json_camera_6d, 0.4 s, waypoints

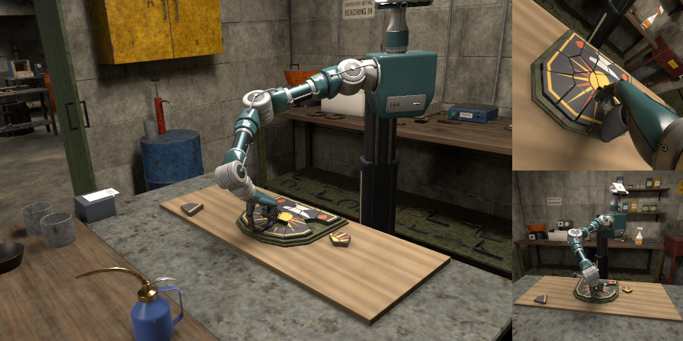R 19 172 1320, 6 95 31, 84 -21 50, 45, tips 15 15 124, 24 78 125, 7 73 125, -10 43 56, -22 42 51. Base. Camera 636, -6 -95 -32
{"arm": {"position": [0.019, 0.172, 1.320], "rotation": [-0.537, -0.236, 0.810, 0.842, -0.214, 0.496], "gripper": 0.045, "thumb": [0.015, 0.015, 0.124], "index": [0.024, 0.078, 0.125], "middle": [0.007, 0.073, 0.125], "ring": [-0.010, 0.043, 0.056], "little": [-0.022, 0.042, 0.051]}, "base": [0.000, 0.000, 0.000]}

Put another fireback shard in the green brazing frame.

{"arm": {"position": [0.018, 0.170, 1.320], "rotation": [-0.538, -0.236, 0.809, 0.841, -0.214, 0.496], "gripper": 0.051, "thumb": [0.015, 0.012, 0.124], "index": [0.024, 0.081, 0.125], "middle": [0.007, 0.077, 0.125], "ring": [-0.010, 0.042, 0.056], "little": [-0.021, 0.041, 0.051]}, "base": [0.000, 0.000, 0.000]}
